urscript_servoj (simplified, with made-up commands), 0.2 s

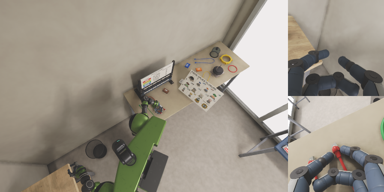R joints 68 11 65 -70 -93 -118, 51 -610 863, -66 28 -69, 64 70 -33, 0, tips 0 -13 146, 12 17 148, -12 -22 97. L joints 17 -18 144 58 -63 74, 509 241 1205, 92 10 -39, 22 -94 28, 0, tips 0 13 145, 12 -21 147, -12 21 97. Torso joints 728. Base. Camera -102 15 2552, 22 -39 -89, -91 -40 -5
right: servoj([1.1857, 0.1970, 1.1417, -1.2213, -1.6252, -2.0524])
right: rq_move(255)
right: set_thumb([0.000, -0.013, 0.146])
right: set_index([0.012, 0.017, 0.148])
right: set_middle([-0.012, -0.022, 0.097])
left: servoj([0.3005, -0.3195, 2.5184, 1.0037, -1.1004, 1.2956])
left: rq_move(255)
left: set_thumb([0.000, 0.013, 0.145])
left: set_index([0.012, -0.021, 0.147])
left: set_middle([-0.012, 0.021, 0.097])
set_torso([0.728])
set_base([0.000, 0.000, 0.0000])

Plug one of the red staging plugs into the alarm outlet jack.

right: servoj([1.1875, 0.1927, 1.1382, -1.2230, -1.6181, -2.0404])
right: rq_move(254)
right: set_thumb([0.000, -0.012, 0.145])
right: set_index([0.012, -0.007, 0.136])
left: servoj([0.2999, -0.3186, 2.5200, 1.0021, -1.1012, 1.2980])
left: set_index([0.012, -0.022, 0.147])
left: set_middle([-0.012, 0.022, 0.097])
set_base([0.000, 0.000, -0.0001])
